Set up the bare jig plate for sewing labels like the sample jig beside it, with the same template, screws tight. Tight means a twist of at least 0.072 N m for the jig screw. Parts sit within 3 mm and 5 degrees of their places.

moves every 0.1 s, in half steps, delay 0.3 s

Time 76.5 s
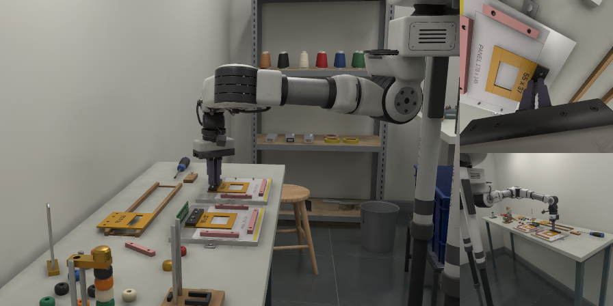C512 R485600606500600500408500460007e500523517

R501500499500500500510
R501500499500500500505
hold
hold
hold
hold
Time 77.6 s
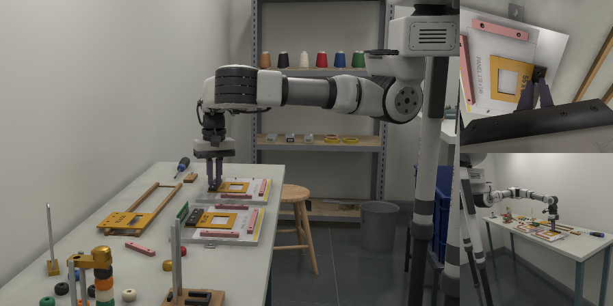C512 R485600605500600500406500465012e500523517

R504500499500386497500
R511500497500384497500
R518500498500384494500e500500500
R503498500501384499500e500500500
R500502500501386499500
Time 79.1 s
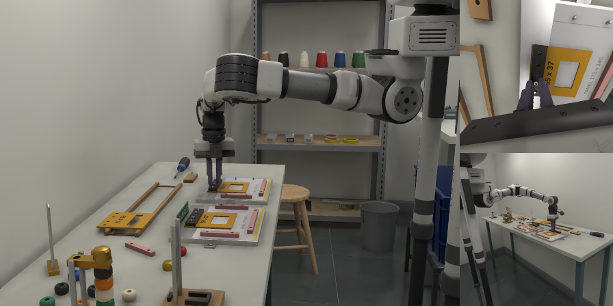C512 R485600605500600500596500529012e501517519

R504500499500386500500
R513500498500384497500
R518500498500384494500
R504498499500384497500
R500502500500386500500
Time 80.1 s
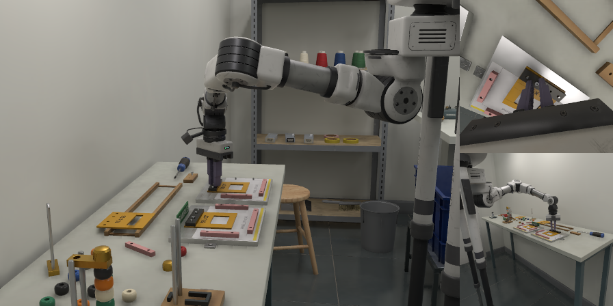C512 R485600605499600500428499569012e502509522

R500500500
hold
hold
R500500500500500500487
hold
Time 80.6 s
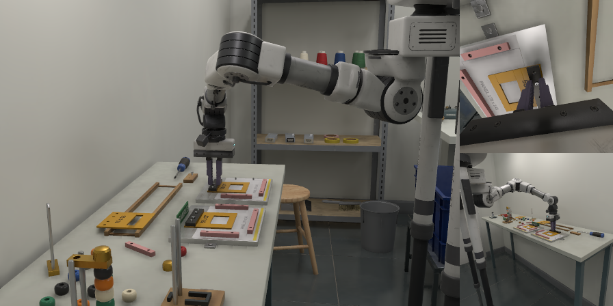C512 R485600605500600500401500514012e502507522

hold
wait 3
R503500500499526499500
R503500500499570499500
R503500500500602500500
R503500500500614500500
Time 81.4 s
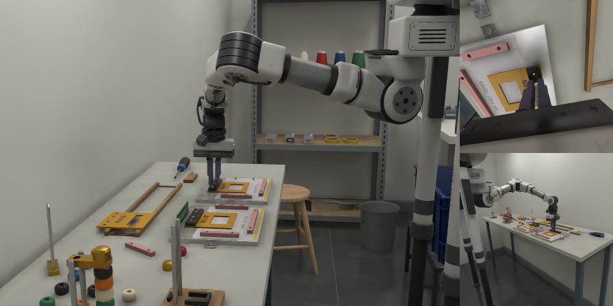C512 R485600605499600500401499514008e502507522

R503500500499616499500
R503500500499616499500
R503500500499616499500
R503500500500616500500
R504500499500616500500
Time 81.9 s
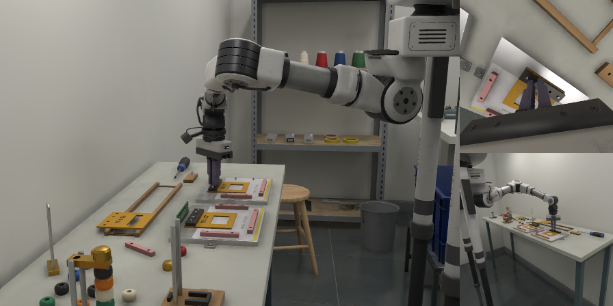C512 R485600605499600500444500583007e502511521

R503500497499616499500
R503500497499616499500
R503500497499616499500
R503500497499616499500
R503500497499616499500
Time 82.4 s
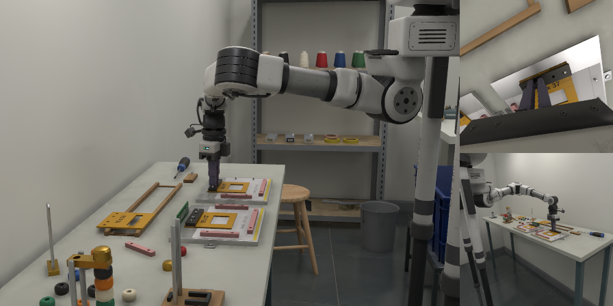C512 R485600606499600500544500590007e501515520

R503500497497616500500
R503500497499616501500
R501500496499616499500
R500500497499616499500
R500500497497616500500
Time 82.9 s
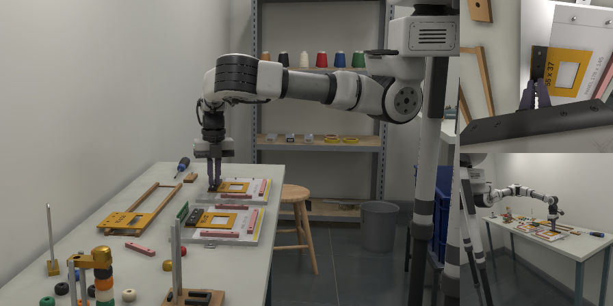C512 R485600606500600500600500507007e501518519

R500500497499616501500
R500500497500614500500
R500500497500614500500
R500500497499616501500
R500500497499616501500
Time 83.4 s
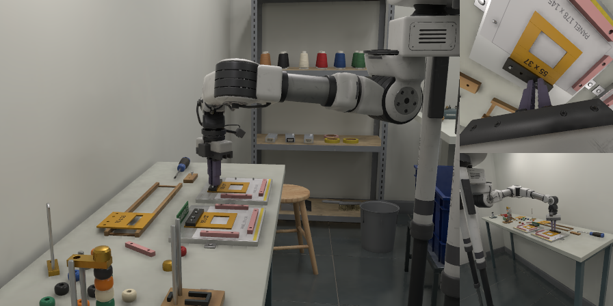C512 R485600606500600500556500417007e500520518

R500500497497614500500
R500500497497614500500
R501500499499616501500
R501500499500616500500
R501500499500590500500
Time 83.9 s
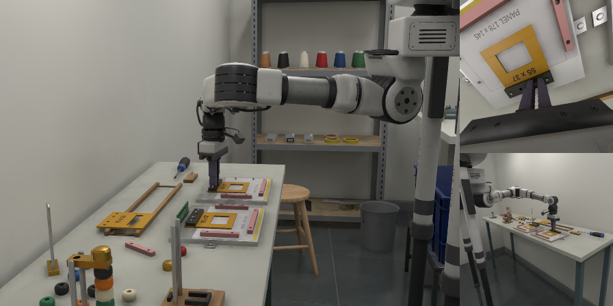C512 R485600606500600500457500410007e500522518

R501500499499546499500
hold
hold
R501500499500500500500
R501500499500500500510
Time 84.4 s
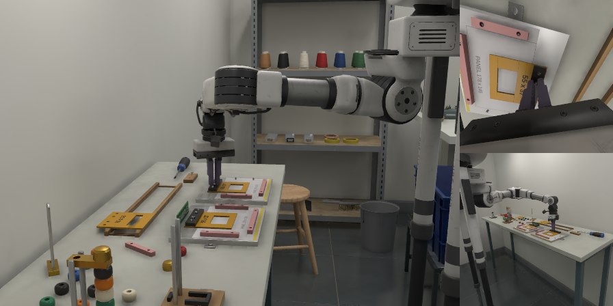C512 R485601605500600500405500470007e500523517

R501500499500500500505
hold
hold
hold
hold
R499500501500476500500
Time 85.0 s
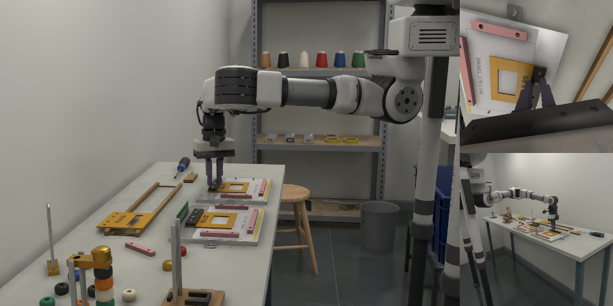C512 R486601605500600500404500471016e500523517

R499500501500432500500
R500500500500402500500
R500500500500392500500
R500500500500390500500
R504500499500390497500
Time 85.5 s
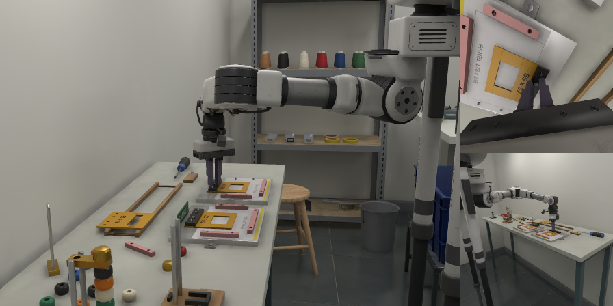C512 R485601605500600500418500443012e500523517

R511500497500390497500
R517500497500390497500e500500500
R503498500500388500500
R499502501501388499500
R499502499501390499500
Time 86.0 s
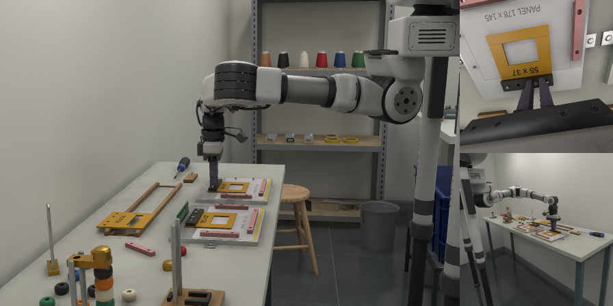C512 R485600605500600500503500400012e500521518

R500498500501390499500
R500498500501390499500
R500500500500390500500
R500502500500390500500
R500500500500390500500
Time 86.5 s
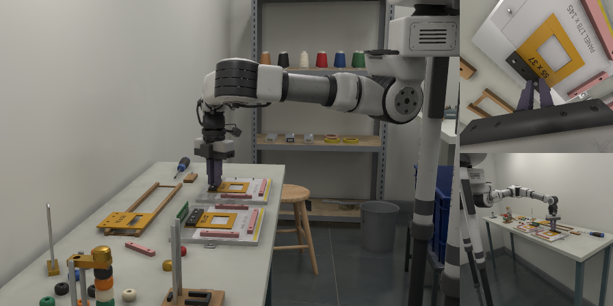C512 R486600605500600500586500450012e501520518

R500500500500414500500
R500500500500456500500
hold
hold
R500500500500500500487
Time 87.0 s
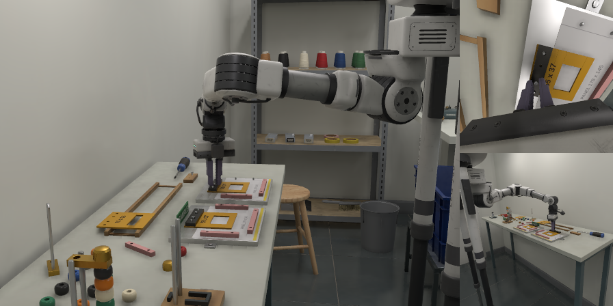C512 R485601605500600500594500534012e501517519

hold
hold
hold
hold
hold
R500500500500508500500
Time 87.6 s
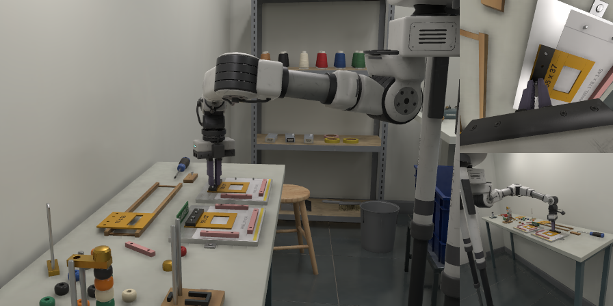C512 R485601605500600500593500536008e501517519

R500500500500546500500
R500500500500586500500
R500500500500604500500
R500500500500608500500
R503500500500610500500
R503500500500610500500
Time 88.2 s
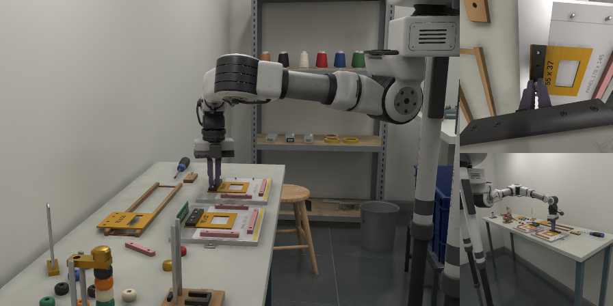C512 R485601605500600500600500505007e501518519

R503500500499610499500
R503500500499610499500
R503500500499610499500
R503500500500610500500
R504500499500612500500
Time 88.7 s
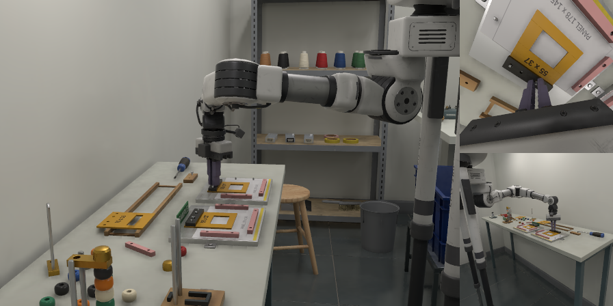C512 R485601605500600500559500419007e501520518

R503500497499612499500
R503500497497610500500
R503500497497610500500
R503500497497610500500
R503500497499602499500
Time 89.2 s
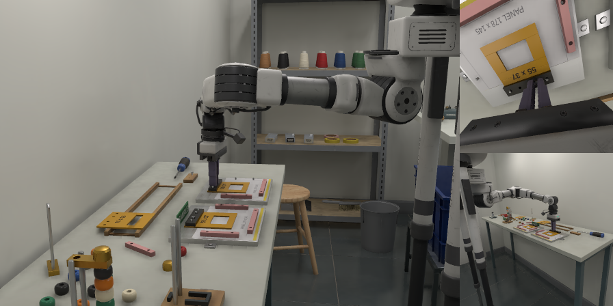C512 R485601606500600501462501407007e500522518

R503500497499566499500
hold
hold
hold
R501500499500500500510
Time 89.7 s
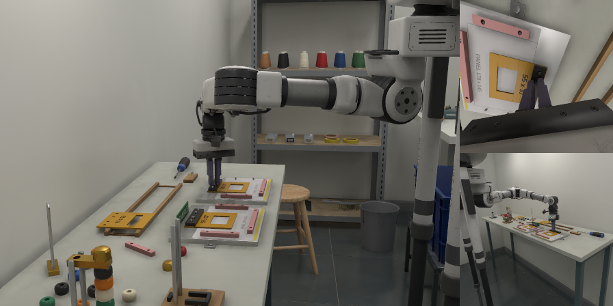C512 R485601606500600500405500469008e500524517

R501500499500500500505
hold
hold
R500496500
R500488500
R500486500
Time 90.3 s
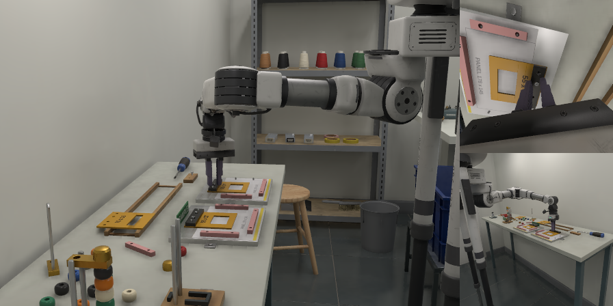C512 R485601605500600500404500471017e500524517

hold
hold
hold
hold
hold
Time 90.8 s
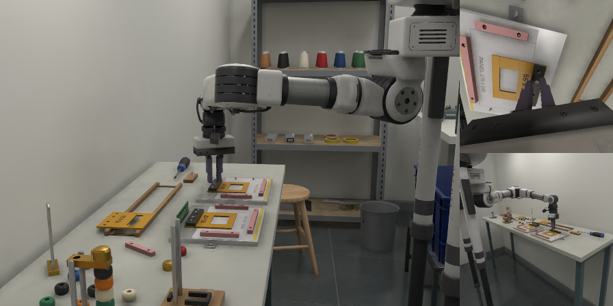C512 R486599605500600500404500471012e500522517

R496494507500488500518
R492486517500472500500
R485484533500444500500
R481486543500416500500
R480490547500400500500
R481492546500396500500
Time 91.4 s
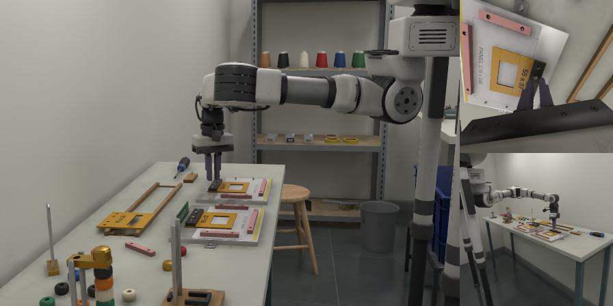C512 R484597608500600500409500458017e500522519

R481494546500394500500
R480494544500394500500
R480494544501396501500
R481494546501396501500
R481494546503396500500
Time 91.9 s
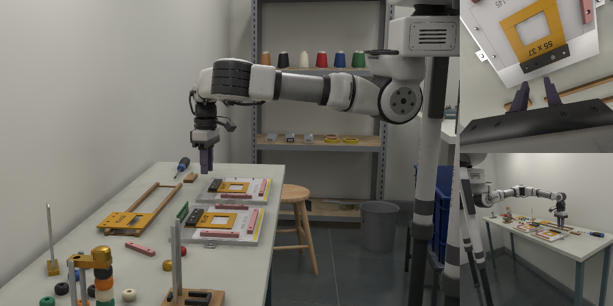C512 R479595620500600499479499402030e499520531

R478496546501394499500
R478498546500394500500
R481498546500396500500
R480496547501396501500
R478498548501396501500
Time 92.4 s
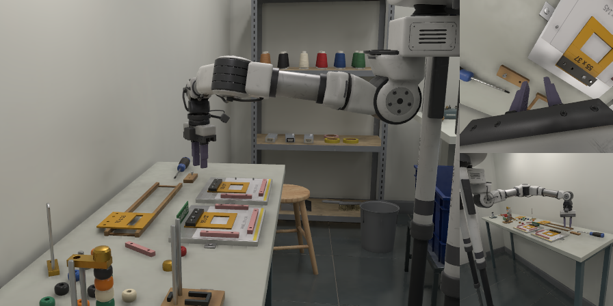C512 R473593632501600500568499426030e499519544

R477500550500400500500
R478502548500410500500
R486508534501444501500
R493514516501478501500
R496514504
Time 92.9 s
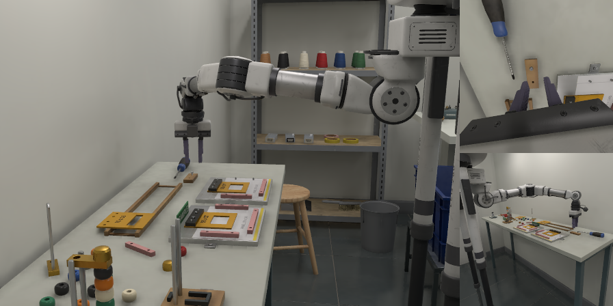C512 R468593645501600500599499510030e501520560

R497510503
hold
R500502500
hold
hold
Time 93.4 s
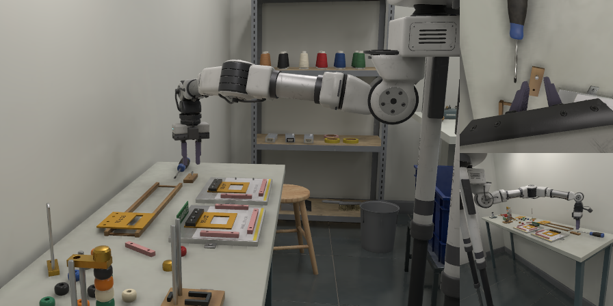C512 R466596648500600500596500528030e502522566

hold
R500510500500500500489
R501518501
R501524501
R500526500
R500520500
R500512500
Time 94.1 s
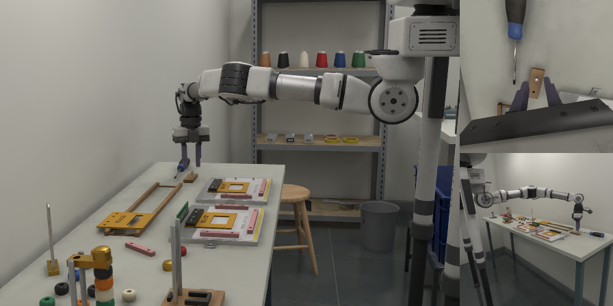C512 R466598648500600500596500527028e502524566

R500506500
hold
hold
hold
hold
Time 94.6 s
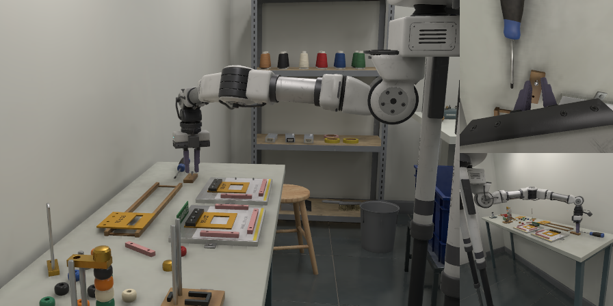C512 R466602648500600500596500527019e502526566

hold
hold
R500500500500500500481
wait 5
R500494500
R500484500
R506470491500486500500
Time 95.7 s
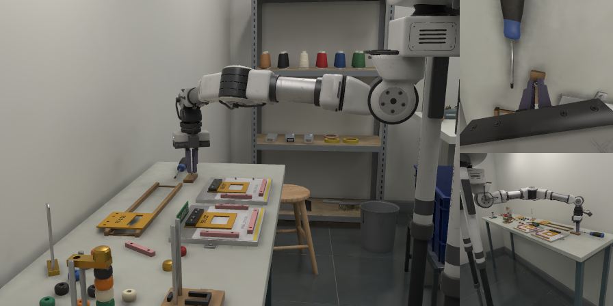C512 R466602648500600500596500527007e502526566

R514458477500462500500
R521458464500436500500
R525470457501412499500
R526482456500400497500
R526490456500394497500
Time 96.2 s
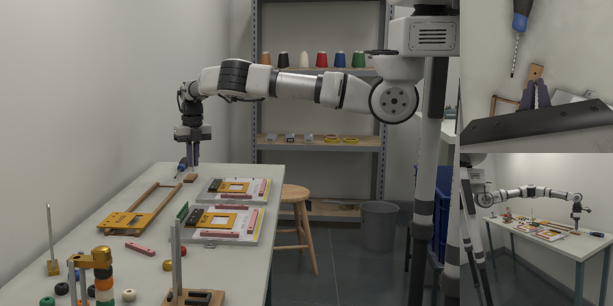C512 R468595645499600500590500545007e502522563

R526492456499394499500
R527494454500394500500
R529494456500394500500
R526498456501392499500
R526498456500392497500e506470462
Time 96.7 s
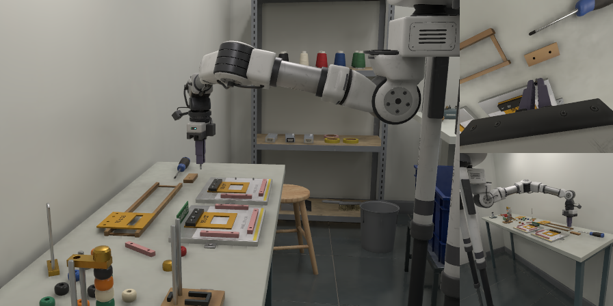C512 R475591634500600500519500598007e500512550

R526500453499394499500e503484456
R527502451499396499500e503490453
R529504450500400500500e502498449
R525508460500424500500e502498460
R514518477500462500500
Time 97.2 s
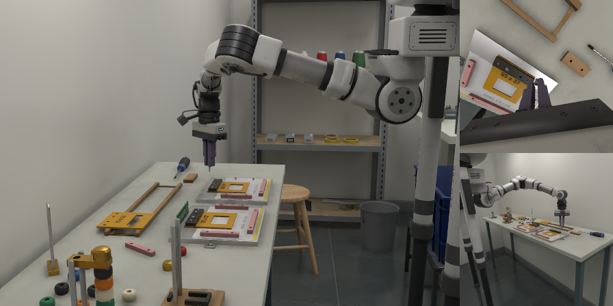C512 R482591621500600500429500571007e502503539

R507520493
R501516499
R500508500500500500500
hold
hold
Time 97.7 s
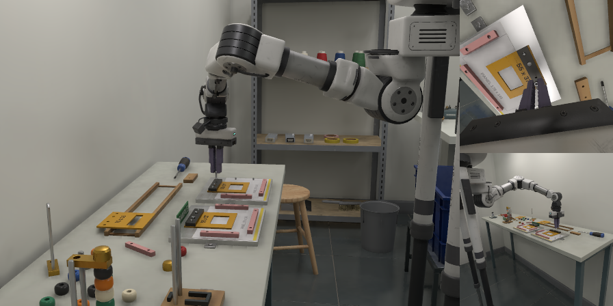C512 R487594614500600500406500534007e502503530

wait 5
R500504500
R501506501
R501508504
R501508504
R500508503
R500510503
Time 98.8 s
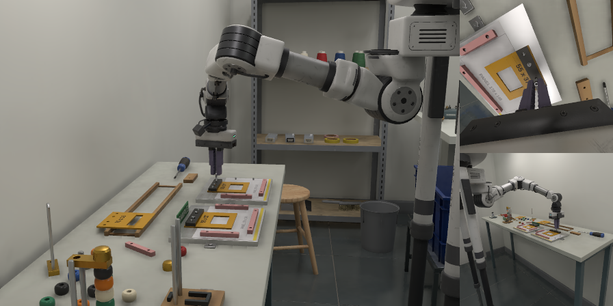C512 R487595614500600500406500534007e502504531

R501512501
R500516500
hold
hold
hold
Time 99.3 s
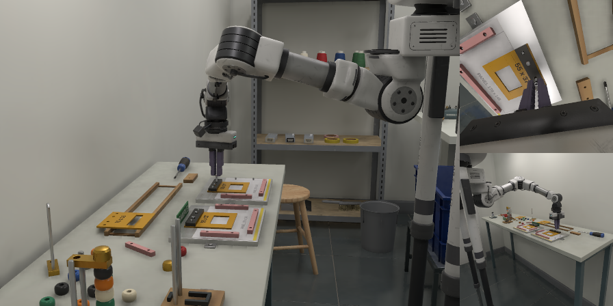C512 R487596615499600500406499534007e502505532

R501512499
R501510499
R500504497
R499498499
R500494500
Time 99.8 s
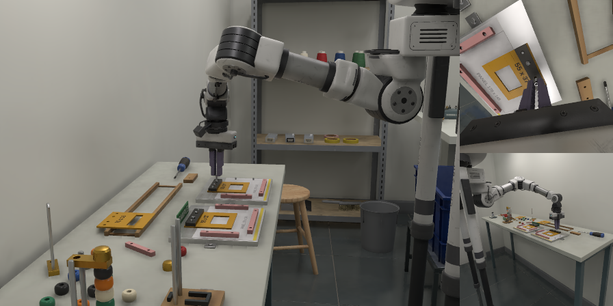C512 R487596615499600500406499534007e502505532

R500492500
hold
R500498500
hold
hold
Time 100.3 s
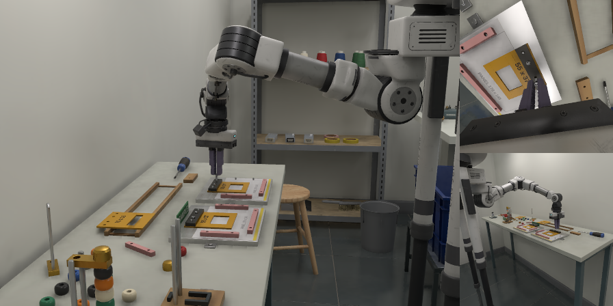C512 R487595615500600500406500534007e502504531

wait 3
R500500497
R499502496
R499504496
R500508497
R500506497
hold
hold
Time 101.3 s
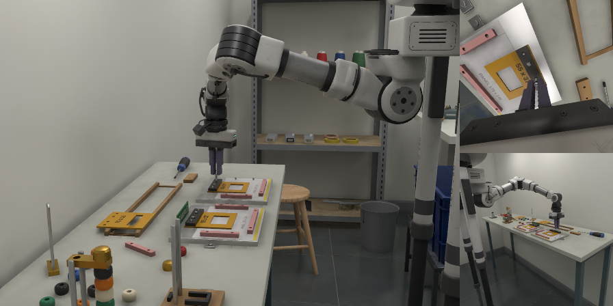C512 R487595615500600500406500534007e502504531

R503500500
hold
R500500503
hold
R497500503
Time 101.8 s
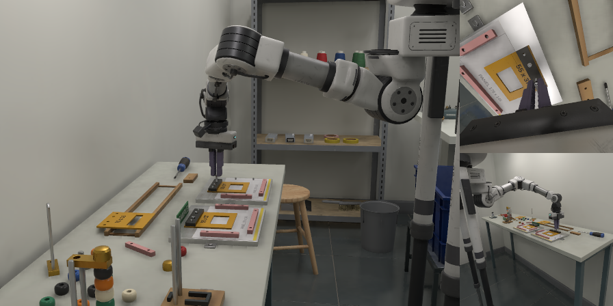C512 R487596614500600500406500534007e502504531

R497500500
R499500499
R500502497
R500502497
R501504499
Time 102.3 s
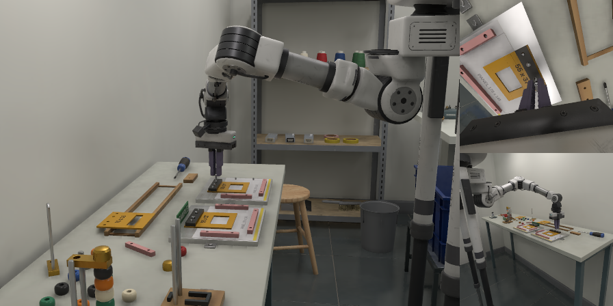C512 R486596615500600500406500534007e502504531

R501506501
hold
hold
hold
R500504500
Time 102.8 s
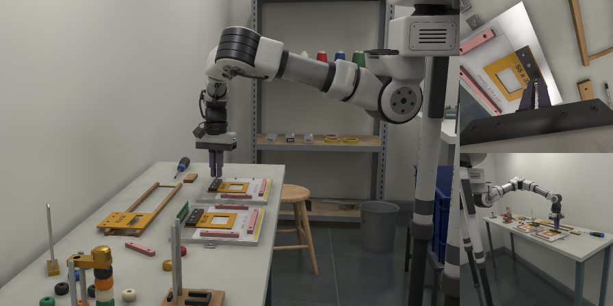C512 R487597615500600500406500534007e502505531

R500510500
R500514500
R500514500500508500500
R500508500500544500500
R500502500500586500500
R500502500500606500500
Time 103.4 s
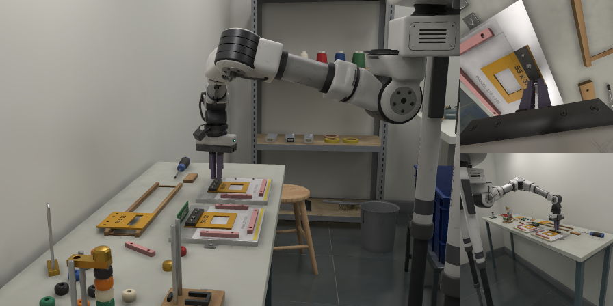C512 R487599615500600500406500534007e501506531

R500502500500610500500
R500502500499610499500
R500502500500612500500
R500502500500612500500
R500502500500610500500
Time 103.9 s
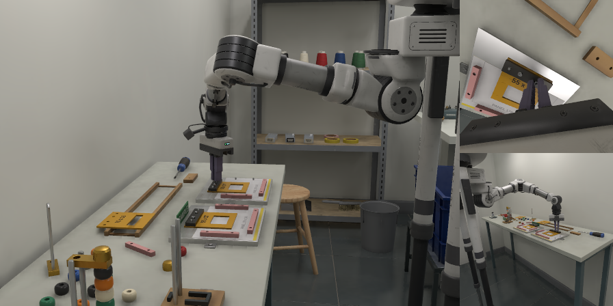C512 R487600615499600500451500587007e501510530

R500502500500610500500
R500502500500612500500
R500502500500612500500
R500502500500610500500
R500502500500610500500
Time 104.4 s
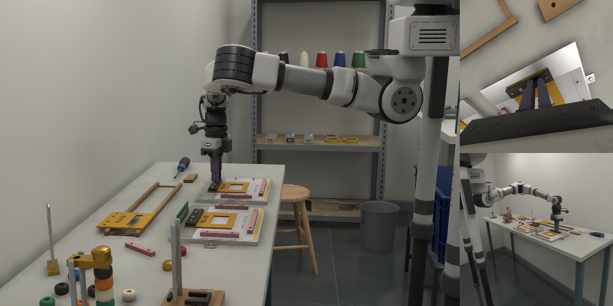C512 R487600614500600500548500588007e500514528

R500502500500612500500
R500502500500612500500
R500502500500610500500
R500502500499610501500
R500502500499610501500
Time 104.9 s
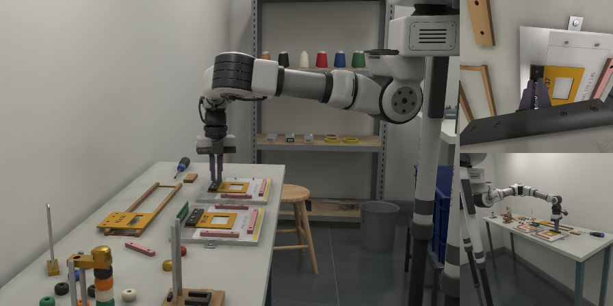C512 R487600614500600500600500505007e499517527

R500502500500612500500
R500502500500612500500
R500502500500610500500
R500502500500610500500
R500502500499612499500
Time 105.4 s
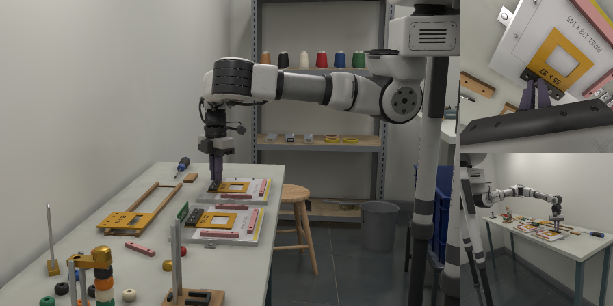C512 R487600614500600500557500418007e499520527

R500502500499612501500
R500502500499610501500
R500502500500610500500
R500502500500612500500
R500502500500604500500
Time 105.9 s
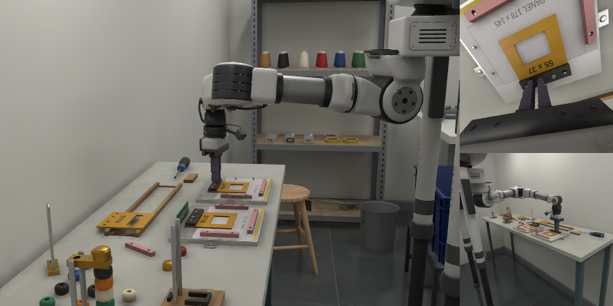C512 R487600615500600500461500408007e499522526

R500502500499566501500
hold
R500502500500504500500
hold
hold
